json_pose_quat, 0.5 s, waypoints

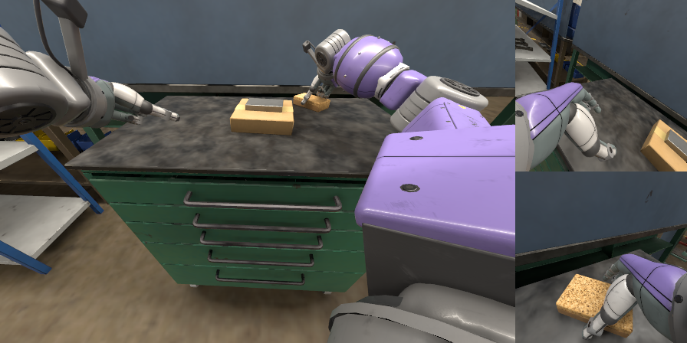R 425 -760 1010, 43 -10 -90, -22 -98 0, 63, tips 15 -6 125, 14 99 125, 6 44 74, -10 41 66. L 530 -218 1094, 3 -82 -57, -100 -5 2, 44, tips 15 -6 124, 15 -87 125, 6 -44 74, -10 -40 66. Camera 164 -67 1223, 47 -61 -64, -79 -61 0
{"right": {"position": [0.425, -0.760, 1.010], "rotation": [0.024, 0.968, -0.109, 0.226], "gripper": 0.063, "thumb": [0.015, -0.006, 0.125], "index": [0.014, 0.099, 0.125], "middle": [0.006, 0.044, 0.074], "ring": [-0.010, 0.041, 0.066]}, "left": {"position": [0.530, -0.218, 1.094], "rotation": [0.327, 0.643, -0.608, 0.331], "gripper": 0.044, "thumb": [0.015, -0.006, 0.124], "index": [0.015, -0.087, 0.125], "middle": [0.006, -0.044, 0.074], "ring": [-0.010, -0.040, 0.066]}}

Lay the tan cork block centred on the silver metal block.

{"right": {"position": [0.425, -0.760, 1.011], "rotation": [0.025, 0.969, -0.104, 0.223], "gripper": 0.033, "thumb": [0.015, 0.005, 0.125], "index": [0.015, 0.081, 0.125], "middle": [0.006, 0.043, 0.073]}, "left": {"thumb": [0.015, -0.007, 0.124], "ring": [-0.010, -0.040, 0.064]}}
